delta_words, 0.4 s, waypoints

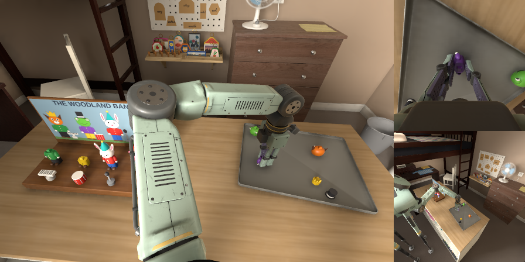R 243 530 443, 0 100 0, -20 0 98, 24. Base. Head 5 42. Camera 1351, 0 67 74, 100 0 0

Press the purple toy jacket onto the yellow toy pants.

R up 45 tipaway 0 close 10 B500500500 E500500
